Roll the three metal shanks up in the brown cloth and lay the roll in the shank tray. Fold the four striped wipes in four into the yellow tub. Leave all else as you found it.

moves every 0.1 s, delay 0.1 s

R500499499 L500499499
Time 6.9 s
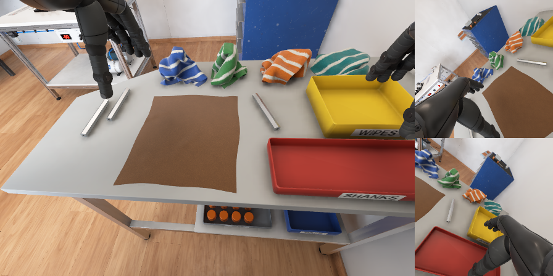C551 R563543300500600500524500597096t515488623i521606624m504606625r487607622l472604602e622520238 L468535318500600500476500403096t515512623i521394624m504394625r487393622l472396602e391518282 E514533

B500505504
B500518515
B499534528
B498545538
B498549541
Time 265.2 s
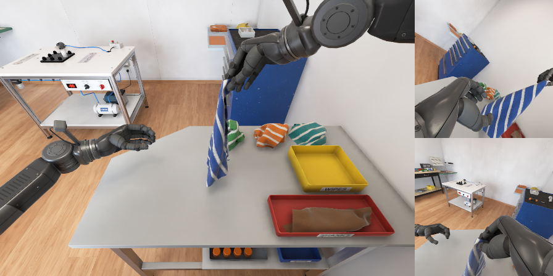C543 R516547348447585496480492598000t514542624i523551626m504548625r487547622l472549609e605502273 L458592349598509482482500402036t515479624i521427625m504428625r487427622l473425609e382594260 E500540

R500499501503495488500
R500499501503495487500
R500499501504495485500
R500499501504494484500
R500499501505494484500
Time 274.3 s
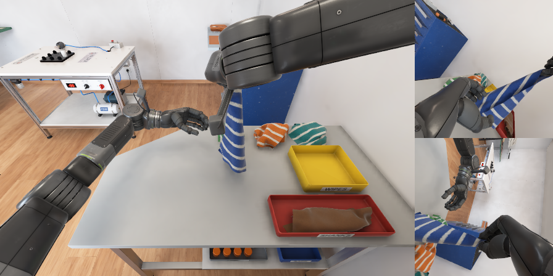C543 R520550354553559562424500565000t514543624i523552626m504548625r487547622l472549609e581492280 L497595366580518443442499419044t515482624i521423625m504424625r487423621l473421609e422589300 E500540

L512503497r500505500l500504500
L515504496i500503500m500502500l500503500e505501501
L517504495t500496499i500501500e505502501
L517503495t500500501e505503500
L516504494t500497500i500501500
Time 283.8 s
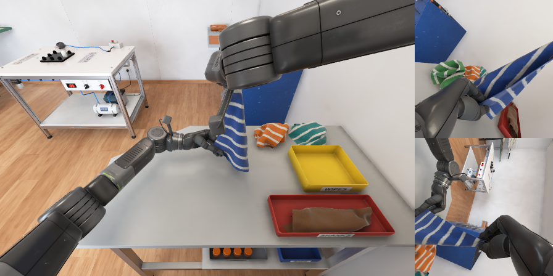C543 R520551354553559562424500565000t514543624i523552626m504548625r487547622l472549609e581492280 L515612357580518443442499419000t513460625i519448626m504450626r487453622l473451610e428599295 E500540

hold
hold
hold
hold
hold
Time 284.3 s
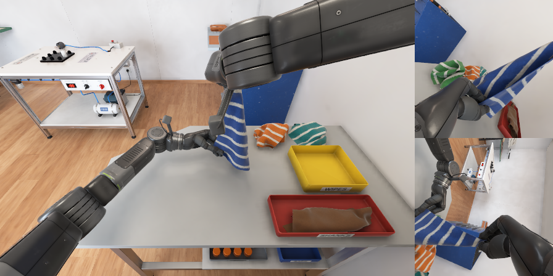C543 R520551354553559562424500565000t514543624i523552626m504548625r487547622l472549609e581492280 L515612357580518443442499419000t513460625i519448626m504450626r487453622l473451610e428599295 E500540

hold
hold
R502499496499502501500 L495496497502499502500
R504499494497504503500 L490493494504498505500
R506498491495505505500 L483490490505496508500
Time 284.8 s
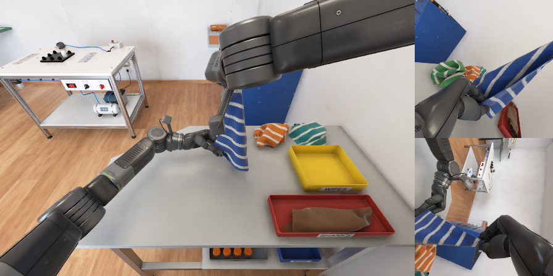C543 R520551354553559561424500565000t514543624i523552626m504548625r487547622l472549609e581492280 L515612357580519443442500418000t513460625i519448626m504450626r487453622l473451610e427599295 E500540

R506498490494506505500 L480488487506496510500
R507499489494508506500 L477486486508495512500e457483491
R508499489493509507500 L477484485508495513500
R508499488493509508500 L477484485508495513500
R507499488493509508500 L479483485507495513500
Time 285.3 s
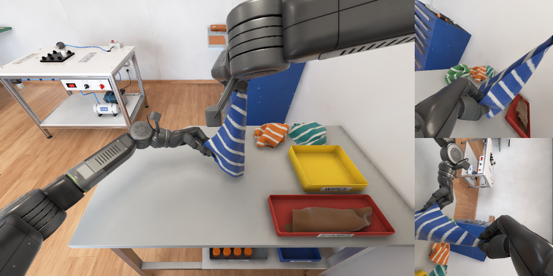C543 R524551349553570548433500574000t514543624i523552626m504548625r487547622l472549609e584492278 L504607351579540453449500414000t513460625i519449626m504450626r487453622l473451610e408593290 E500540

R507501488494509508500 L479482485507494514500
R507502488494509508500 L479481485507494514500
R507503487494509508500 L479480484507495515500
R507504487494509509500 L479479484507495515500
R506504487494509509500 L480479484507495515500
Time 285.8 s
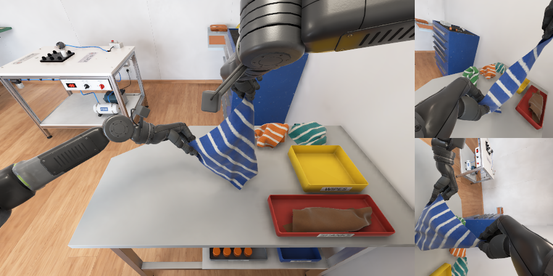C543 R527552342548582531445500584000t514543624i523552626m504548625r487547622l472549609e588492277 L493599345570563467458499409000t513460625i519449626m504450626r487453622l473451610e391578286 E500540

R505505487495509509500 L481479484506494515500
R504506487495509509500e506500496 L482478484505494516500
R505507487495510510500 L482478484505494516500
R504506488496510510500 L484478483505495516500
R504507488496509510500 L485478484505495516500
